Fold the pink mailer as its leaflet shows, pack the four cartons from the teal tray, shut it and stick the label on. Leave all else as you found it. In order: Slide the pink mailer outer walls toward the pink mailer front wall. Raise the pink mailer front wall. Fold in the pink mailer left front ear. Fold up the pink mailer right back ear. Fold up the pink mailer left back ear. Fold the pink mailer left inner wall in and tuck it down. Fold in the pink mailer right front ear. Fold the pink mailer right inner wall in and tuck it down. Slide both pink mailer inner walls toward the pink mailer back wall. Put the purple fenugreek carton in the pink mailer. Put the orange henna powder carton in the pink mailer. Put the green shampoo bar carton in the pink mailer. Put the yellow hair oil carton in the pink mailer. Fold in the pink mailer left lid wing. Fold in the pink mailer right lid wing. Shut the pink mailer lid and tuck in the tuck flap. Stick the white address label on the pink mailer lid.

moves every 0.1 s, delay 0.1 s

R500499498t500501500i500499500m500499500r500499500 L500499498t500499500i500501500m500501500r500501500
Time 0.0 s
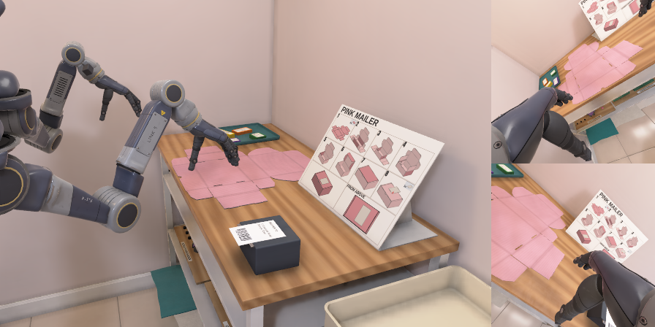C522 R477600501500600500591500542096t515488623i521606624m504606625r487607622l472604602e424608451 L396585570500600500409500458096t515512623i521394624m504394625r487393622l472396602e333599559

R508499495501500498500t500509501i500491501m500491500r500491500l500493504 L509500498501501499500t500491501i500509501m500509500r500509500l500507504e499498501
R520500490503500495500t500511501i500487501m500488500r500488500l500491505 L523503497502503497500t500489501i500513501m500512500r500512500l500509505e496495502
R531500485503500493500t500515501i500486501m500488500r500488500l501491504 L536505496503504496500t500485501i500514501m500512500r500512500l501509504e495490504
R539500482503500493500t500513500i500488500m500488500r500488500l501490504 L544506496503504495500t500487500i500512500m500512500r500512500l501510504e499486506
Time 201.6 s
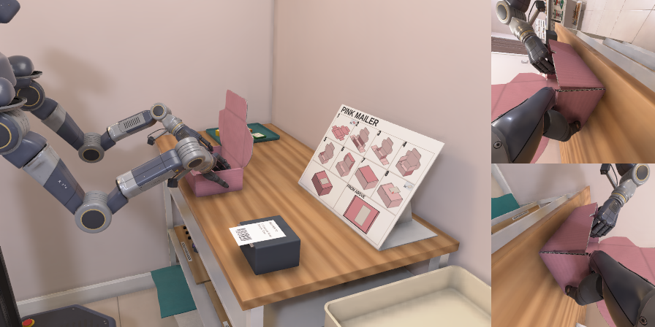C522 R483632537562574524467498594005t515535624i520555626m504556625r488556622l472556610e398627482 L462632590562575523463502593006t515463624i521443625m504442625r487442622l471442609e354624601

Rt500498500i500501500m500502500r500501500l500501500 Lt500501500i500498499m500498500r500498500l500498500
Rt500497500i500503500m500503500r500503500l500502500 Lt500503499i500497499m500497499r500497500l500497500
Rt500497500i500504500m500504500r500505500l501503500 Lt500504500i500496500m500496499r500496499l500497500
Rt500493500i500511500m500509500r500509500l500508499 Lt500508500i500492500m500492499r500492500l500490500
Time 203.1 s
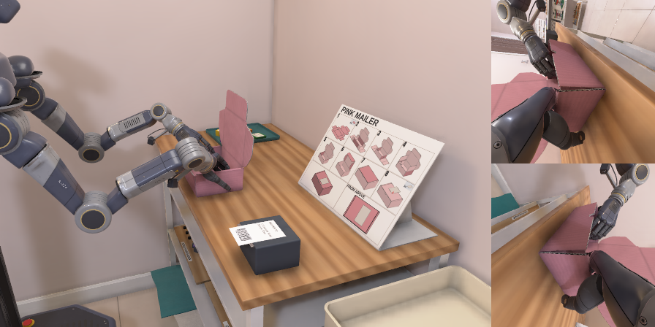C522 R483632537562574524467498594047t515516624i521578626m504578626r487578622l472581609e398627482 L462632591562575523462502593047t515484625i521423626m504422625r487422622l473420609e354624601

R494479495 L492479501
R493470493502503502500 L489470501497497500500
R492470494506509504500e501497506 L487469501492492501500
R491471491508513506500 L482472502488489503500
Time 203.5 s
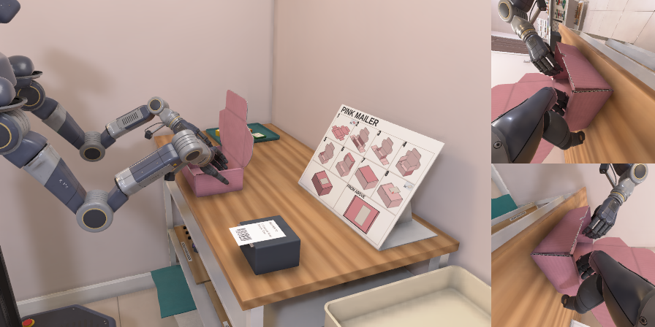C522 R481623535562575523470495595047t515516624i521578626m504578626r487578622l472581609e399626483 L459623591561576523459506591047t515484625i521423626m504422625r487422622l473420609e354623602

R488470486509513507500 L473474505487489504500
R485471478509513507500 L465477508487489503500
R482476471509514507500 L460482509487488503500
R483482468509514507500 L458487510487488503500
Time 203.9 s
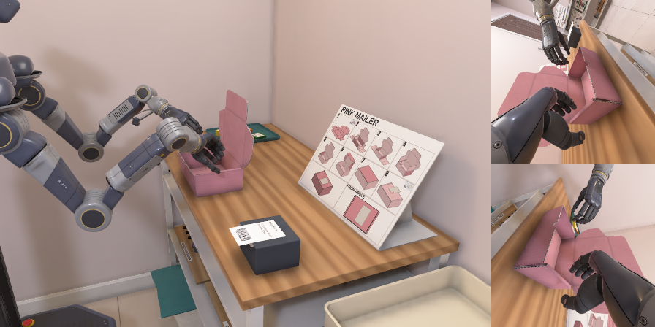C522 R475611527559578522492479597047t515516624i521578626m504578626r487578622l472581609e396628483 L446613593554582517444520580047t515484625i521423626m504422625r487422622l473420609e349626602

R484489468509513507500 L458490511487488503500
R486494471509513506500 L458492512486488504500
R489497476508513506500 L458494513486489504500
R493498484506510505500 L457496513487489504500
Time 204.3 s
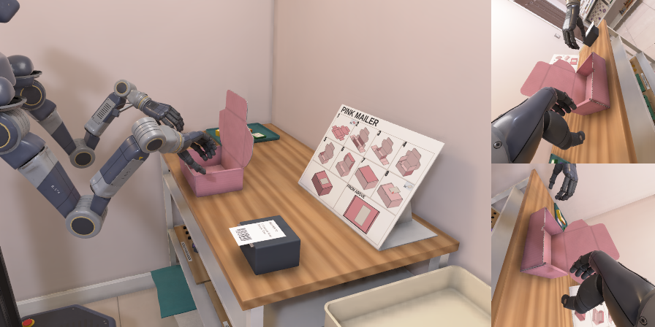C522 R468606514555581521514466593047t515516624i521578626m504578626r487578622l472581609e391631480 L427608598548587509429532563047t515484625i521423626m504422625r487422622l473420609e340631598

R496499493503505503500 L457498513487488504500
L459499513487488504500
L461500512487489504500
L466500511487489503500
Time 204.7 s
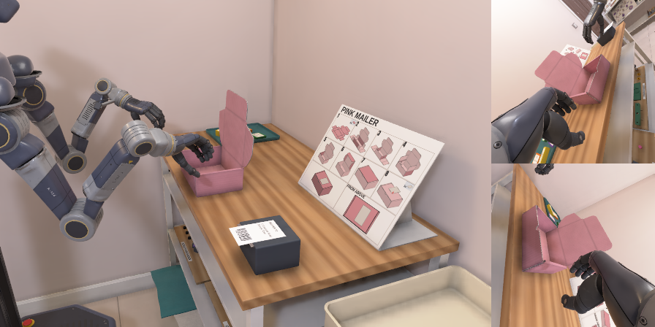C522 R467606511554582521522463590047t515516624i521578626m504578626r487578622l472581609e390632480 L409608604542591499418539542047t515484625i521423626m504422625r487422622l473420609e332635594

L472500509487488503500
L481500506490491503500
L492500502495496502500
R500500499
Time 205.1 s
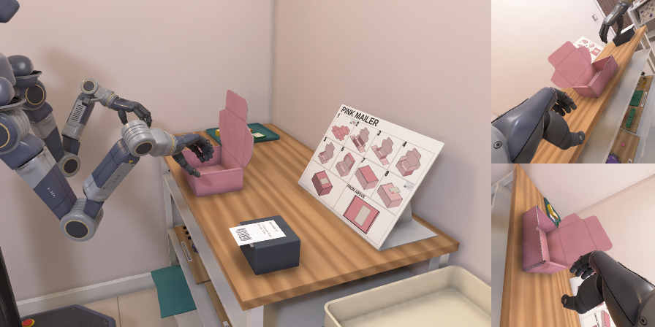C522 R467606511554582521522463590047t515516624i521578626m504578626r487578622l472581609e390632480 L399608607540591490412541522047t515484625i521423626m504422625r487422622l473420609e329636591

hold
hold
R499497499 L499498499
R499492499e501493501 L499493499e498493503
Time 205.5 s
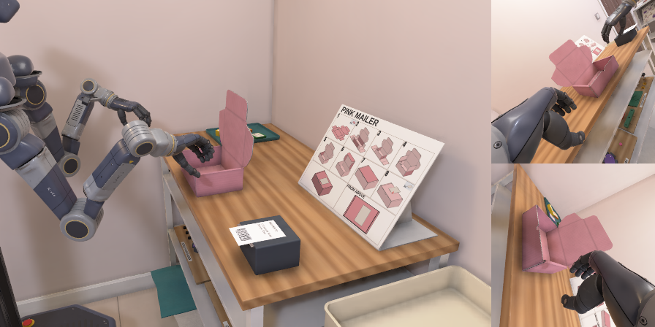C522 R467606511553582521522463590047t515516624i521578626m504578626r487578622l472581609e390632480 L399608607539591490411541522047t515484625i521423626m504422625r487422622l473420609e329636591

R499485500e500486501 L499485500e498485502
R498479500e500480501 L499479500e500480502
R498475499e503478501 L499475499e502478504
R499475499e504478501 L499475499e502478504
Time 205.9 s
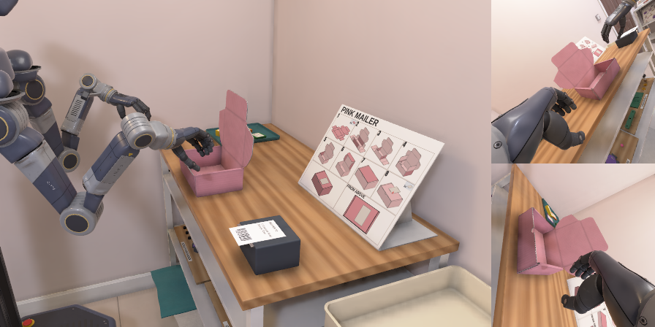C522 R467599511554582521522463590047t515516624i521578626m504578626r487578622l472581609e391624480 L399601607539591490411541522047t515484625i521423626m504422625r487422622l473420609e329628593

R500478499e501479500 L499478500e501479501
R500479500e500479500 L499479500e501479500
R499480500e499480500 L499479499e500479500
R499480499e500480500 L499479499e500480500
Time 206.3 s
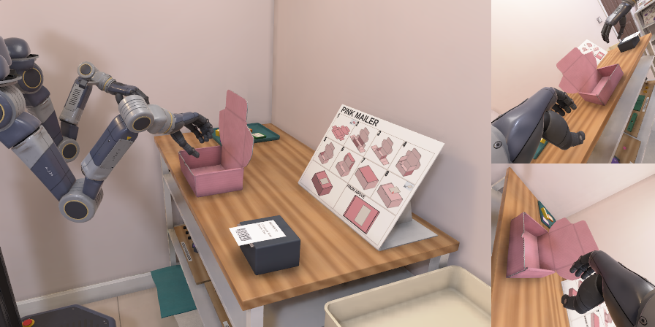C522 R467589511554582521522463590047t515516624i521578626m504578626r487578622l472581609e392614480 L399591607539591490411541522047t515484625i521423626m504422625r487422622l473420609e330619594

R499480499e500480500 L499480499e500480500
R499479499e500480500 L499480499e500480500
R499480500e500480500 L499480499e500480500
R499483500e497482500 L499483500e499481497
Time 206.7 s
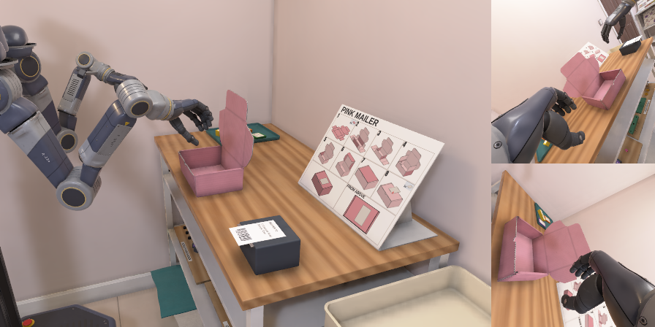C522 R467580511554582521522463590047t515516624i521578626m504578626r487578622l472581609e392606480 L399582607539591490411541522047t515484625i521423626m504422625r487422622l473420609e329610594

R499490499e495486500 L499489500e497486494
R499496499
hold
hold
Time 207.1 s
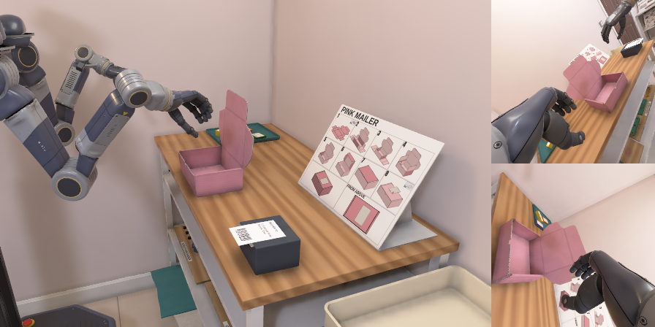C522 R467576511553582521522463590047t515516624i521578626m504578626r487578622l472581609e390602480 L399578607539591490411541522047t515484625i521423626m504422625r487422622l473420609e329606592

hold
hold
B501501498
B503503490
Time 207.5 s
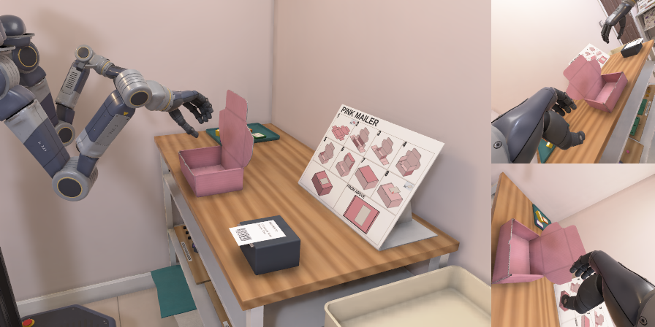C522 R467576511554582521522463590047t515516624i521578626m504578626r487578622l472581609e390602480 L399578607539591490411541522047t515484625i521423626m504422625r487422622l473420609e329606592

B507506478
B511509465
B514512453
B517515443
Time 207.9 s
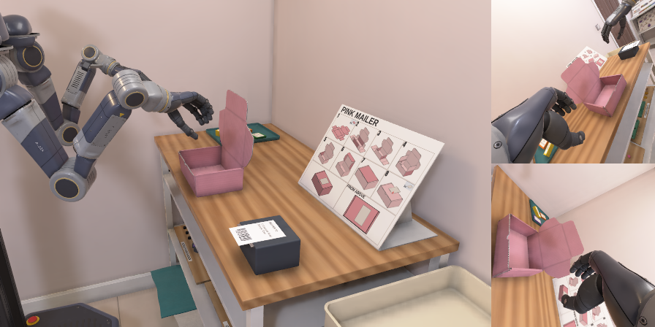C522 R469576503555582516529463588047t515516624i521578626m504578626r487578622l472581609e389602478 L408578604538591487413541529047t515484625i521423626m504422625r487422622l473420609e340606596

B520517436
B522518430
B523518427
L499500499 B524519426
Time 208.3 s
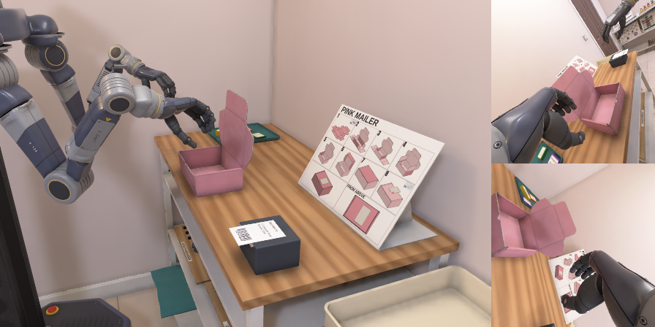C522 R470576483557582505547463580047t515516624i521578626m504578626r487578622l472581609e387602475 L431578595535591479421541546047t515484625i521423626m504422625r487422622l473420609e363606600

B523519428
B521517432
B519515438
B517514447
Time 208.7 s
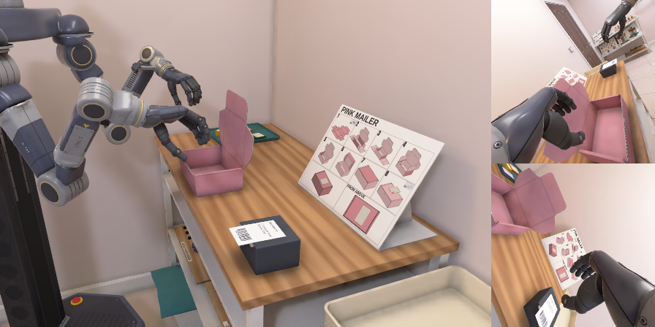C522 R468576465557582494561463570047t515516624i521578626m504578626r487578622l472581609e385602472 L451578581530591473431540560047t515484625i521423626m504422625r487422622l473420609e382606600

B513511458
B509508470
B505504483
hold
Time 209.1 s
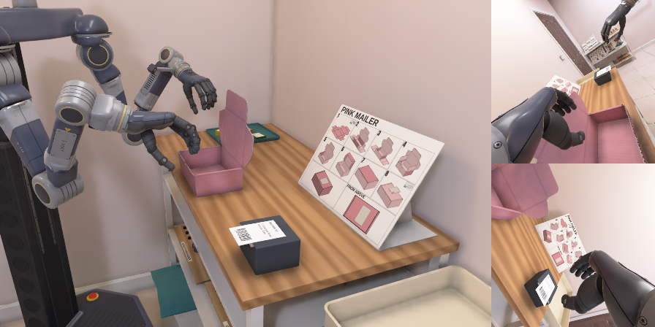C522 R464576451555582486570463561047t515516624i521578626m504578626r487578622l472581609e383602470 L464578569526591469440540569047t515484625i521423626m504422625r487422622l473420609e398606597

hold
hold
hold
hold
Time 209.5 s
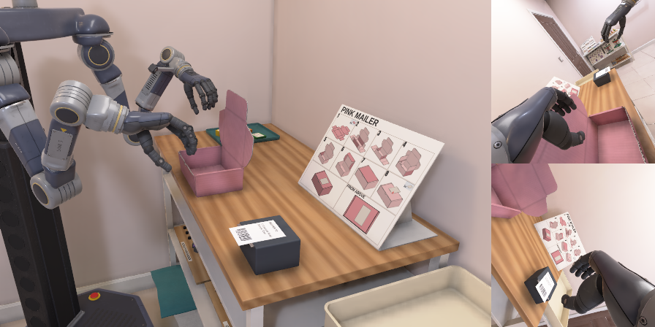C522 R463576450556582485571463560047t515516624i521578626m504578626r487578622l472581609e383602470 L463578568526591469441541570047t515484625i521423626m504422625r487422622l473420609e398606597

L493504515501493502500t500506500i500494500m500494500r500493500l500494500
L485507530501486505500t500514500i500485500m500485500r500485500l500490500
L480509539501484506500t500522500i500478500m500478500r500479500l500485497
L480511544501484506500t500518499i500485500m500482500r500482500l500488496
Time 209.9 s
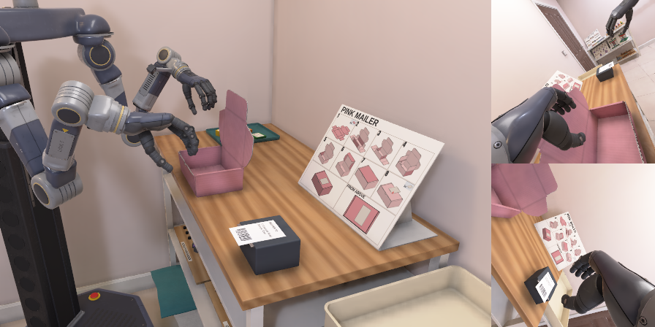C522 R463576450555582485571463560047t515516624i521578626m504578626r487578622l472581609e383602470 L460580577526593473430537561065t515493625i521413626m504413625r487412622l472411609e393608596

L483512547502484506500i500490499l500490496
L485513547502484506500
L488513548502484506500
L491513548502484506500
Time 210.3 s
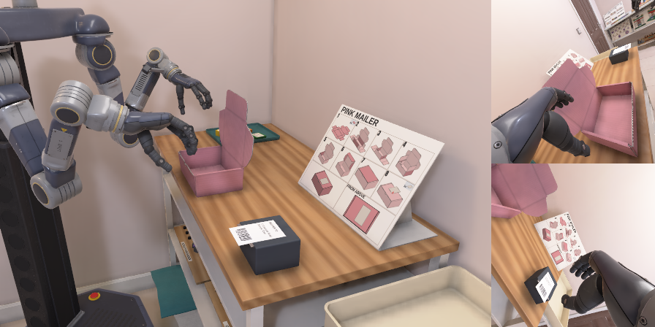C522 R463576450555582485571463560047t515516624i521578626m504578626r487578622l472581609e383602470 L453586598523595481414529542093t515507624i521399625m504399625r487398622l472400604e389609595

L495513549502484506500
L499513549502484506500
L505513548502483506500
L512513546502483506500
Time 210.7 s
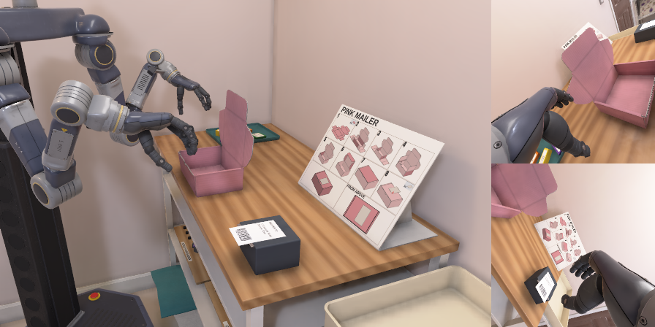C522 R463576451555582485571463560047t515516624i521578626m504578626r487578622l472581609e383602470 L452592620518598488404520520094t515507624i521399625m504399625r487398622l472399604e390608599

L521512543502484505500
L529511540502484505500
L535510535503484506500
L539510530503484505500
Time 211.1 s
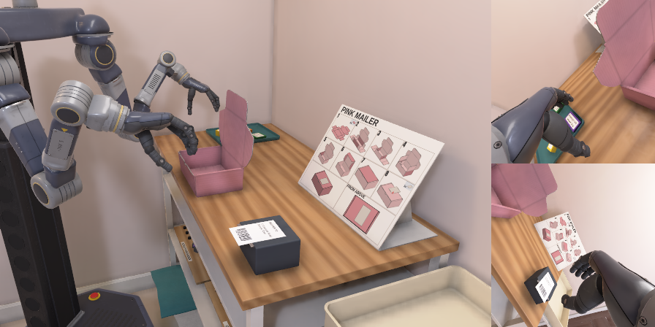C522 R463576451555582485571463560047t515516624i521578626m504578626r487578622l472581609e383602470 L462598639511599494401511495094t515507624i521399625m504399625r487398622l472399604e397605606

L541512528503483505500
L541514527502483505500e519488513
L539519526502484504500
L535524524503486504500
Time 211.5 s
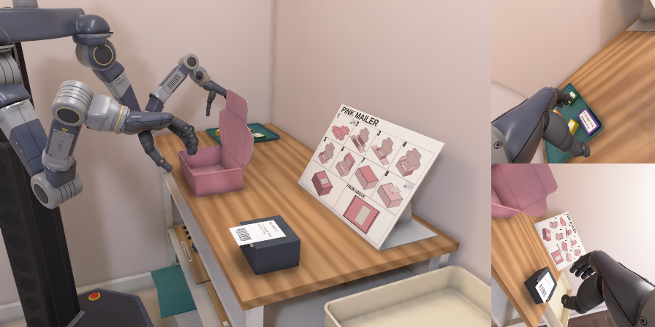C522 R463576451555582485571463560047t515516624i521578626m504578626r487578622l472581609e383602470 L479605653503600498404502471094t515507624i521399625m504399625r487398622l472399604e405600611

L525526515502492502500
L514524507
L506516502
L502507500501500499500
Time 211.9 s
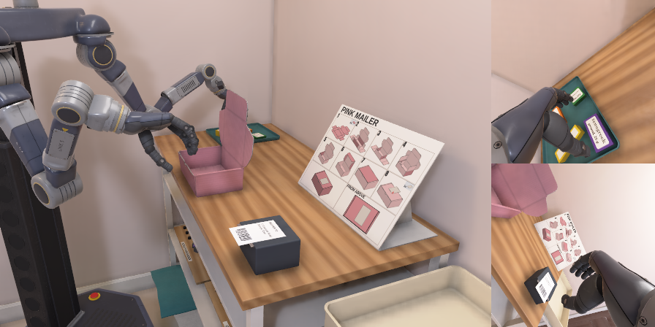C522 R463576451555582485571463560047t515516624i521578626m504578626r487578622l472581609e383602470 L489616659499600499408499461094t515507624i521399625m504399625r487398622l472399604e408598611

L501502500
hold
hold
hold
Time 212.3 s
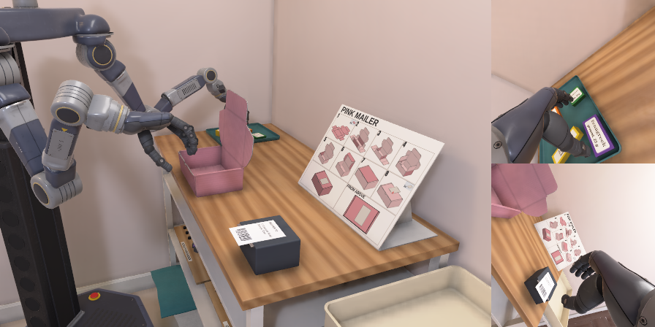C522 R463576451555582485571463560047t515516624i521578626m504578626r487578622l472581609e383602470 L489617659500600500408500461094t515507624i521399625m504399625r487398622l472399604e408598611

hold
hold
L490508489t500490500i500509500m500508500r500507500l500503502
L482519481t500486500i500513500m500512500r500511500l500506503
L484527482i500512500m500512500r500511500l500506503
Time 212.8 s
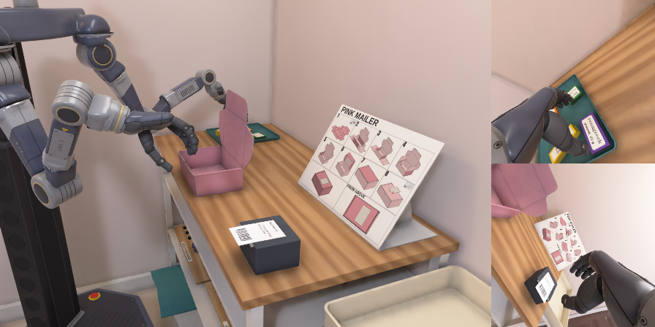C522 R463576451555582485571463560047t515516624i521578626m504578626r487578622l472581609e383602470 L486622655500600500408500461078t515499624i521407626m504405625r487404622l472401605e403602607

L489529488500499500500t500488500i500511500m500512500r500511500l500508503
L494524494t500486500i500512500m500512500r500511500l500509503
L498515499t500486500i500512500m500512500r500511500l500509502
L499508500t500489500i500512500m500512500r500512500l500514501
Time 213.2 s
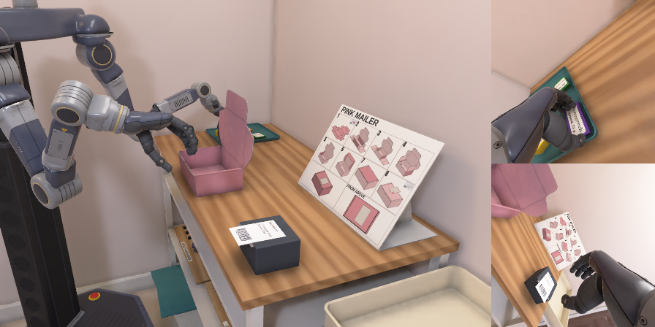C522 R463576451555582485571463560047t515516624i521578626m504578626r487578622l472581609e383602470 L483632652500600500408500461048t515483624i521421625m504420625r487418622l472412609e398605602

L500504500t500491500i500512500m500512500r500512500l500512500
L502502502t500492500i500511500m500512500r500513499l500511500
L506502504t501495499i500505499m500502499r500508499l500509500
L508503505t503477493i500514496m501506498r500506500l500509500
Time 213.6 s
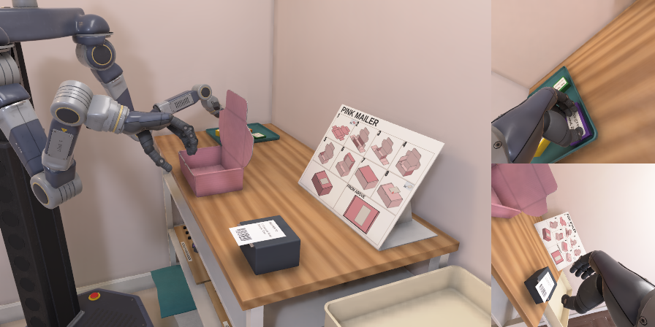C522 R463576450556582485571463560047t515516624i521578626m504578626r487578622l472581609e383602470 L485632653500600500408500461026t515474624i521433625m504433625r487432621l473427609e400604603

L509502506t505463484i499520493m501510496
L509501506t505462482i499521493m501512496
L509500506t503477488m500509497
L509499505t498521508i501492503m499494503
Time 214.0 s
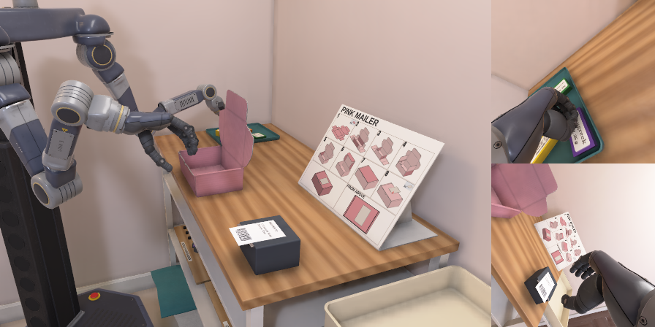C522 R463576451555582485571463560047t515516624i521578626m504578626r487578622l472581609e383602470 L489633656500600500408500461000t517449616i520443623m505443621r487435622l473433609e403602606

L509500505
L509500505
L508500505i500493502
L504501503t500505502i500498501m500499501
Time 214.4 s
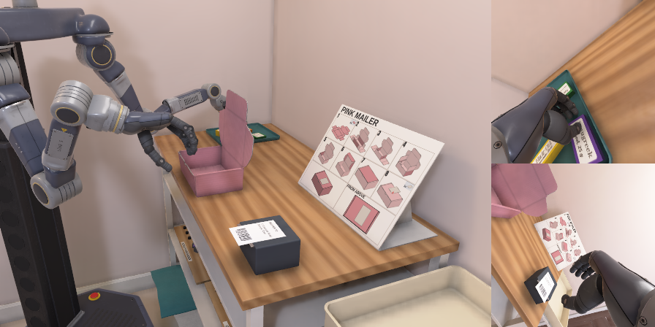C522 R463576450556582485571463560047t515516624i521578626m504578626r487578622l472581609e383602470 L494632658500600500408500461020t515471624i521435625m504436625r487435622l473433609e407600608

L500501501
L499496501i500501500
L498488500
L493478498
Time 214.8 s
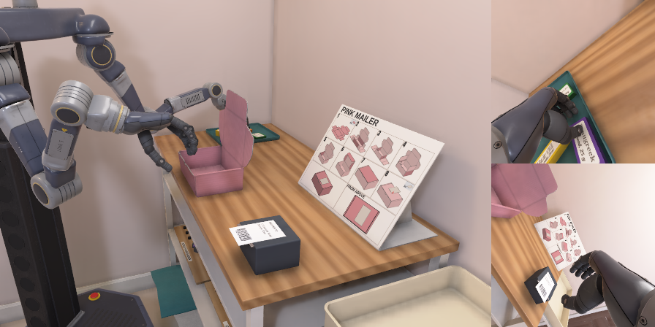C522 R463576451555582485571463560047t515516624i521578626m504578626r487578622l472581609e383602470 L494630659500600500408499461022t515472625i521435626m504435626r487435622l473433609e407599609

L488474496t500499500
L489480496t500499499
L494489498
L498496499
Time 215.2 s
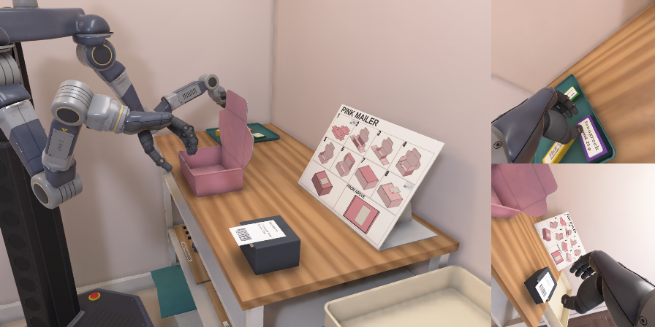C522 R463576451556582485571463560047t515516624i521578626m504578626r487578622l472581609e383602470 L490622657500600500408500460021t515471624i521435626m504435626r487435622l473433609e407600609

L499498500
hold
hold
L495506497t500504500i500496500m500496500r500495500l500496500
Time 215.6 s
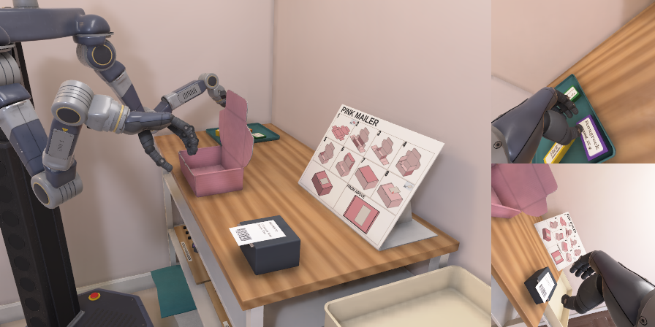C522 R463576451555582485571463560047t515516624i521578626m504578626r487578622l472581609e383602470 L490622657500600500408500461021t515471624i521435626m504435626r487435622l473433609e407600609

L492514496t500513500i500487500m500488500r500489500l500487500
L492518497t500520500i500479500m500483500r500482500l499480500
L495517498t500525500i500475500m500477500r500477500l499479498
L497514499t500525500i500476500m500474500r501481500l500481495
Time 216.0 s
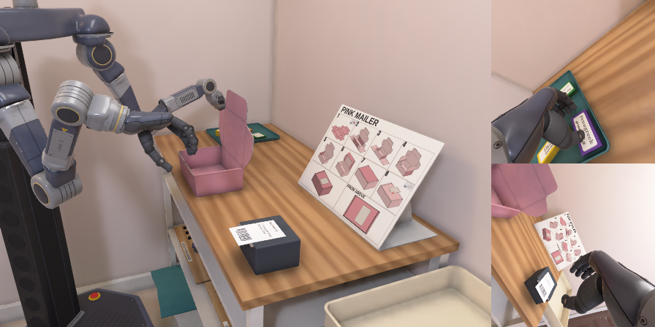C522 R463576451555582485571463560047t515516624i521578626m504578626r487578622l472581609e383602470 L488629656500600500408500460058t515490625i521415626m504418626r487417622l472413609e403602606

L499510499t500518500r500483499l501488496
L499508499i500492499r500488499
L499506499
L499503499l500498499
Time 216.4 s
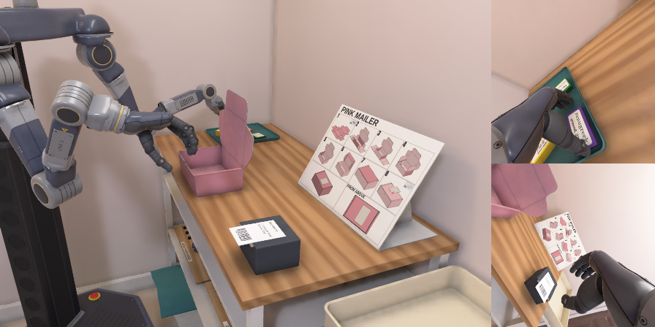C522 R463576451555582485571463560047t515516624i521578626m504578626r487578622l472581609e383602470 L488633656500600500408500461094t515508624i521400625m504399626r487399621l473401605e402603605

hold
Lt500499500
hold
hold
L499503500
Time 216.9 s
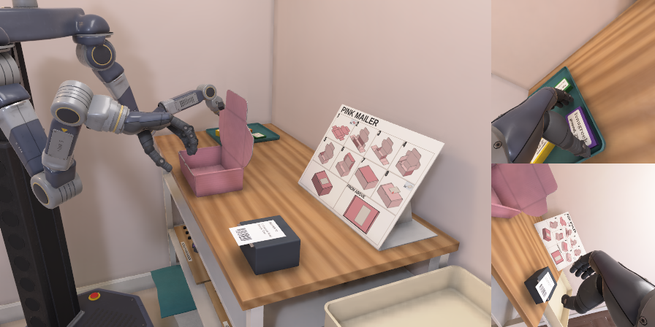C522 R463576451555582485571463560047t515516624i521578626m504578626r487578622l472581609e383602470 L488633656499600500408499461095t515508624i521399625m504399626r487398621l473399604e403603605

L500504501
L501505501t501497501
L502506501
L504506502
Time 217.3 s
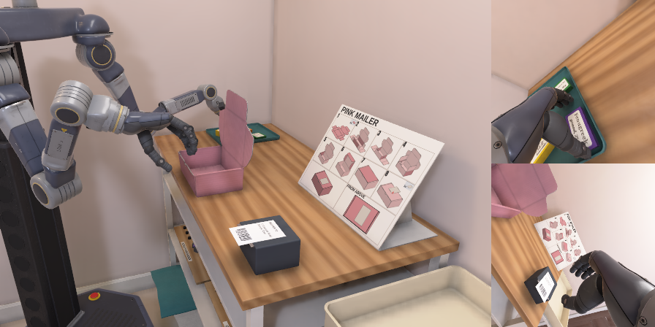C522 R463576450556582485571463560047t515516624i521578626m504578626r487578622l472581609e383602470 L489634657499600500408499460096t515511623i521399625m504399626r487398621l473399604e404602606

L505506502t501493502
L506506503t501490503
L506506503t501487504
L504505502t501485504
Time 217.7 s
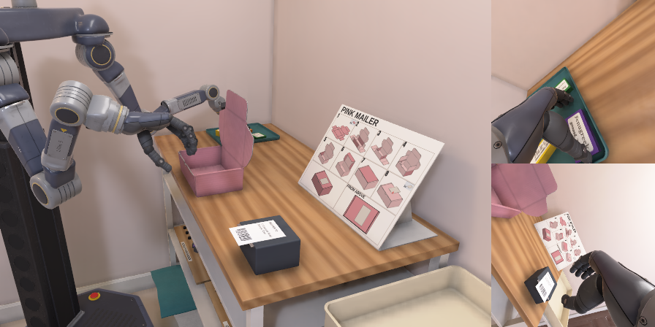C522 R463576450556582485571463560047t515516624i521578626m504578626r487578622l472581609e383602470 L491634658499600499408498460096t515516622i521399625m504399626r487398621l473399604e406601607

Lt501483504
Lt501482504
Lt501481504
L499505500t502481504
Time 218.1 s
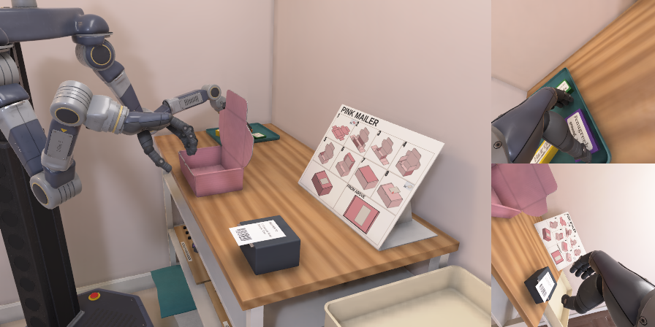C522 R463576450556582486571463560047t515516624i521578626m504578626r487578622l472581609e383602470 L492634658498600499408498460096t514512623i521399625m504399626r487398621l473399604e406600608

L497501499t502482504
L494497498t502483504
L492497498t502486503
L492500497t501492501
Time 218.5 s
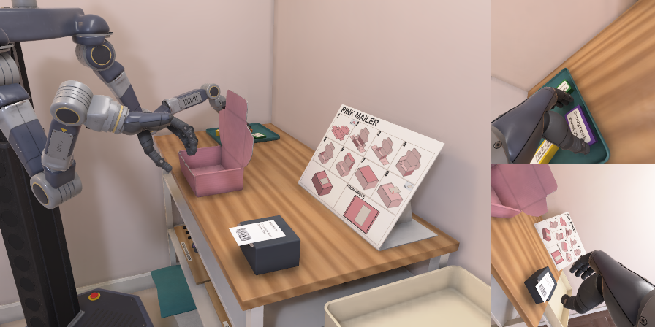C522 R463576450555582485571463560047t515516624i521578626m504578626r487578622l472581609e383602470 L490633657499600499408499461085t515499626i521399625m504399626r487398621l473399604e405602607

L494504498t501498500
L496507499t500502499
L499509500t500505499
L502506501t500508499
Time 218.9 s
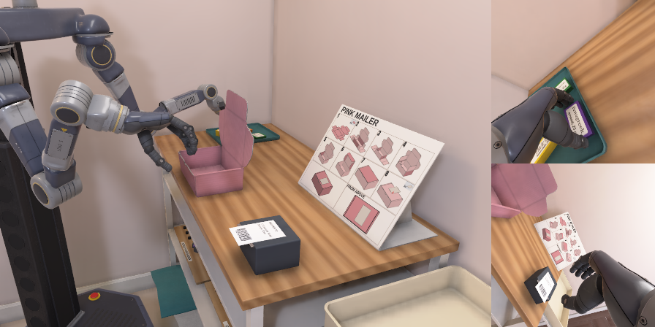C522 R463576450556582485571463560047t515516624i521578626m504578626r487578622l472581609e383602470 L489635657499600500408499461082t516496626i521399625m504399626r487398621l473399604e403603605

L503503501t499510498
L504501502
L504501502
R499500500 L504501502
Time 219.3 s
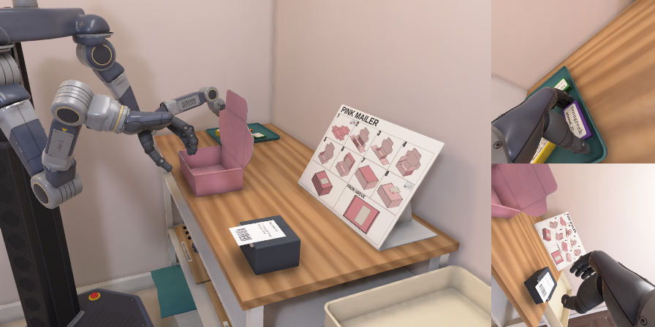C522 R463576450556582485571463560047t515516624i521578626m504578626r487578622l472581609e383602470 L491636657500600500408500461092t515506625i521399625m504400625r487398621l473399604e404602606

L502501501t500501500
hold
hold
Lm501498499
